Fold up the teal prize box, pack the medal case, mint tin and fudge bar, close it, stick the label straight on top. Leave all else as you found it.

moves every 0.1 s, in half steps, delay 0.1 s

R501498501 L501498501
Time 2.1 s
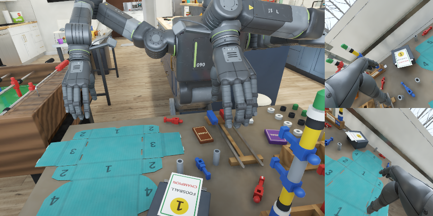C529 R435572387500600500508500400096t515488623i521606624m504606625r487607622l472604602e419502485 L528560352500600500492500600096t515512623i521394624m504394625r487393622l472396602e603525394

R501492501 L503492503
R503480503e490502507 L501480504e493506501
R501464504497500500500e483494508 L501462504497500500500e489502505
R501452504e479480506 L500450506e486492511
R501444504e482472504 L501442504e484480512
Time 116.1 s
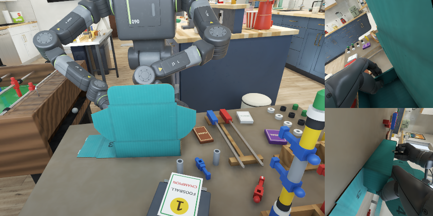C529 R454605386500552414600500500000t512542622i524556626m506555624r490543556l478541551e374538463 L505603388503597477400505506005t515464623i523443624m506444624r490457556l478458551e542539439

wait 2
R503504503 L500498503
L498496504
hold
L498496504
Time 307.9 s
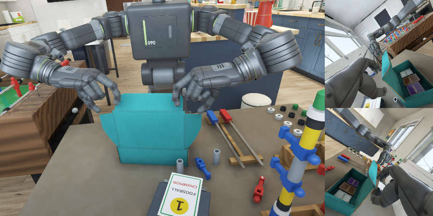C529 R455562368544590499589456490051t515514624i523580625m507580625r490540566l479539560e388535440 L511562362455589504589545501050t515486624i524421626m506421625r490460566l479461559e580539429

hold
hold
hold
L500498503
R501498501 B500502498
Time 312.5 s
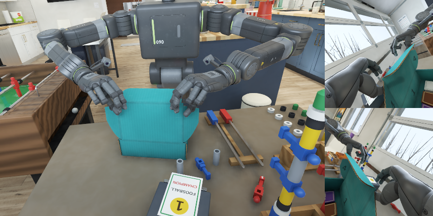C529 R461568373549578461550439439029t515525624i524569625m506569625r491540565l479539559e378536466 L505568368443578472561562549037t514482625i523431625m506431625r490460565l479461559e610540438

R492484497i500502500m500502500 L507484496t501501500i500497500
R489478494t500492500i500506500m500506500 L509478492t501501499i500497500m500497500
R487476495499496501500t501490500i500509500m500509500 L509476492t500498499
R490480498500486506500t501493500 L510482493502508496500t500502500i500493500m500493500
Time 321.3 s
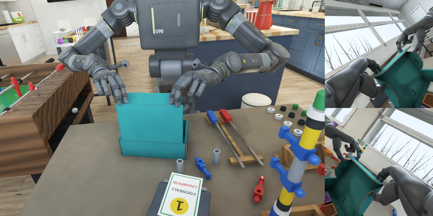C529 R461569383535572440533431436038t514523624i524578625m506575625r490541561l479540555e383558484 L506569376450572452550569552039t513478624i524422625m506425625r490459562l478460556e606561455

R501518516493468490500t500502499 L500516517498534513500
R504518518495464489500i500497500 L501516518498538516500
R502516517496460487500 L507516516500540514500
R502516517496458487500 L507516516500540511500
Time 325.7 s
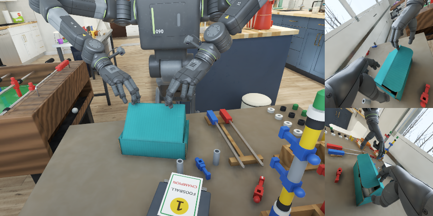C529 R463579407524596484568472432050t514515624i523583625m507577625r490541561l478540555e382494466 L507575396485599500572511568086t515504624i524403626m507403625r490460566l479461559e588480433

L490504507510468485500t500488501i500504500m499506500r500500498l500500498e438470495
Rm500501500 L486506505509468492500t500497500i500501500m500501500r499500500l500500501e463496491
Ri500496500 L484508504508466500500t500503499e491524484
L483512505508464506500m500498500r500500501e515550478
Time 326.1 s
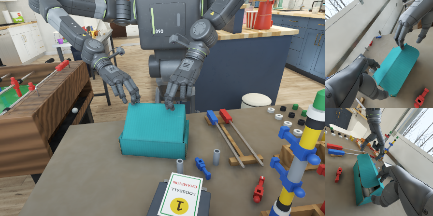C529 R462579407524596484568472432050t514515624i524583625m506577625r490541561l478540555e382494466 L505576397493600505556500583075t515496625i524406626m506407625r490460565l478461559e576473432

Ri500496500 L483514505507464510500e526568475
L480516505505462514500t500501500e526574475
L482516504505462514500e520576478
Ri500497500 L480516505505462514500e506564480
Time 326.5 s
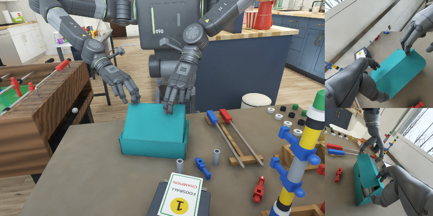C529 R463579407524596484568472432049t514515624i524582625m506578625r490541561l478540555e382494466 L501579397484599507534499594081t515501624i524406626m506405625r490460566l478461560e580484428

L483514505504466513500e496548484
L487508504501478510500e492522491
Le494506497
Ri500498500
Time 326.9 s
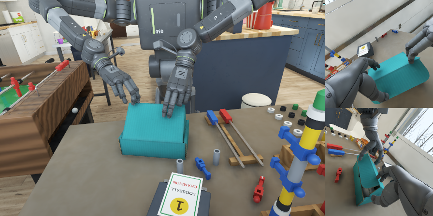C529 R463579407524596484568471432049t514515624i524581625m506578625r490541561l478540555e382494466 L497582398476597505516498599081t515501624i524406626m506405625r490460566l478461560e580494425

L501496501500500500500
Ri500499500
hold
Ri500501500 L501500501t500498500i500502500m500502500
L503510500500504500500t500495501i500501500l501500499e509518497
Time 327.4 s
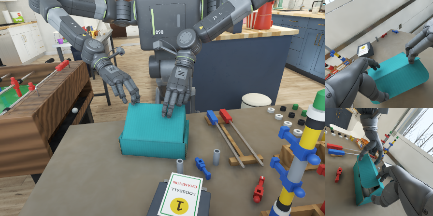C529 R462579407524596484568472432049t514515624i524581625m506578625r490541561l478540555e382494466 L497582398476597505515498599081t515501624i524406626m506405625r490460566l478461560e580493425

R501498501 L503520500500506500500t501488501i500504500m500506500r500500498l501500498e514532495
R501494501 L504520499493506501500t500497500m500503500r500501500l501500500e513534496
R503492500 L503514497487504504500t500494500m500503500r500500499l500500499
R501490501t501499500m500502500r500500502l500500501 L503510497484502504500r500500499
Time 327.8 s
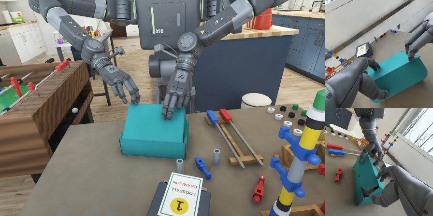C529 R462579407524596484568472432049t514515624i524581625m506578625r490541561l478540555e382494466 L497585397476597503519501598071t516495625i524409626m506409625r490460565l479461559e581498424

R501490501i500498500l500500502 L503506497486500505500r500499498l500500498
R501492501r500499503 L503506497486500505500t499494500i500503500m500504500
R501492501r500500502l500500502 L502506496486500505500t499494500m500504500
R501492501r500500502 L500506497486500505500t499494500i500503500m500504500r500500499
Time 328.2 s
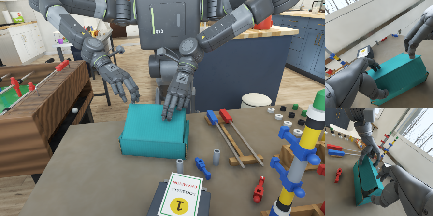C529 R462578407524596484568472432050t515514624i524580625m506579625r490540564l478540557e382493466 L497586396473596495519511598066t516492625i524411626m506412625r490459564l479461557e584503424

R501492501r500500502 L502504496487500504500t499494500i500503500m500504500
Rl501499501 L502502496491500503500t499494500i500503500m500503500
Rl501499501 L502500493493500504500t500493500i500503500m500503500
R501496501 L500502494494500503500i500503500m500503500
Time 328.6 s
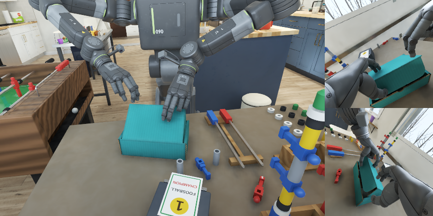C529 R462577407524596484568472432050t515514624i524580625m506580625r490540566l479540559e382492466 L497587395471595488519518596060t516491625i524415626m506416625r490459563l479461557e585507424

R501494501 L500502494494502503500t500493499m500503500
L500502494494502503500t500493499i500502500
R501496501 L503500494493502504500t499493500i500502500m500504500
R501496501 L503500494493500504500t499492500i500503500m500504500e503504500
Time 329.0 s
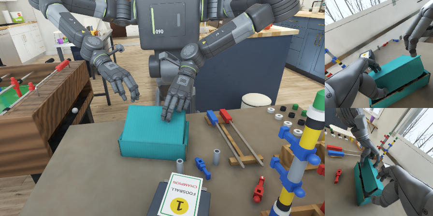C529 R462576407524596484568472432050t515514624i524580625m506580625r490540566l479539559e382491466 L497587394469594485520522596056t516489624i524418626m506417625r490459562l479461557e585509424

R501494501 L503500494494500503500m500504500e500504500
Lt500492499m500504499
L501500499499500501500t500492499i500502499m500504499
Lt500492499m500504499
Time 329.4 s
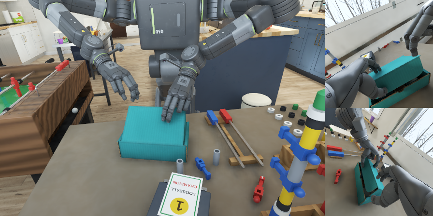C529 R462576407524596484568472432050t515514624i524580625m506580625r490540566l479539559e382491467 L497587393468593482520525595052t516487625i524420626m507419625r490459562l479461557e586509424

Li500502500m500505500
Lt500492499
hold
Li500501500m499505499
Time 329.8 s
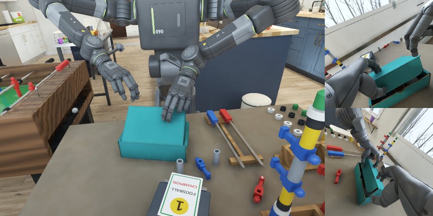C529 R462576407524596484568472432050t515514624i524580625m506580625r490540566l479539559e382491467 L497587393468593482520525595049t516485624i523423625m507420625r490459562l479461557e586510424

hold
hold
R503504497 L501500499497500503500
R504510496 L501500499494502503500
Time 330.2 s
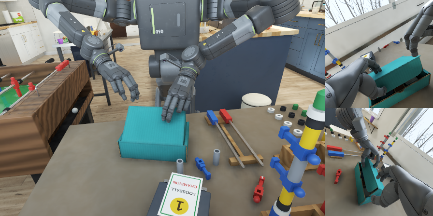C529 R462576407524596484568472432050t515514624i524580625m506580625r490540566l479539559e382491467 L497587392468593482520526595048t515485624i523423625m506420625r490459562l479461557e586510424

R506518497500502500500 L501506499491502505500
R504522502 L503512500490502507500t500492500i500501500m500505500
R504530510 L504520507490502507500
R504534516 L505526514491500505500t500492499
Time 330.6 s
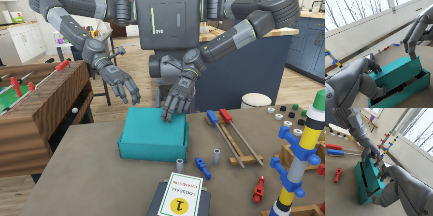C529 R463580407524596484567472431050t515514624i524580625m506580625r490540566l479539559e382494465 L497588392464590477521532592047t516484625i523424625m506422625r490459562l479461557e587513425

R502526514 L502524514i500501500
R501512507 L503516509
L500506503500500500500
hold
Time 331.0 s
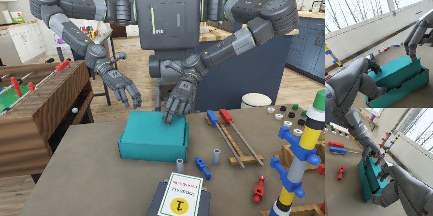C529 R463584409524596484567472431050t515514624i524580625m506580625r490540566l479539559e381499465 L497591394463589473520536591045t516483624i523425625m506421625r490459563l479461557e588519425

hold
R500508497 L501506504511498495500e490484495
R499518496 L501506510520496492500
R497526494 L501506510526496489500
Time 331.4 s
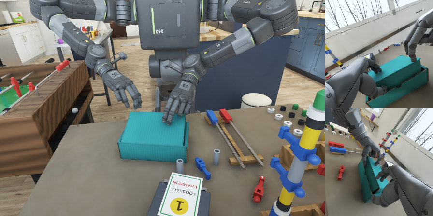C529 R463585408524596484567472431050t515514624i524580625m506580625r490540566l479539559e381500465 L497591394465590475520533592045t516483624i523425625m507420626r490459563l479461557e588518425

R497528497500498500500 L500508511529496489500e478460491
R501532501 L503514511530498488500t500497500m500507499r500500501
R503538506 L503518511533498488500t500501500i500498500m500505499r500500502l500500502
R503544509 L501522507537498487500t499505500m500502499
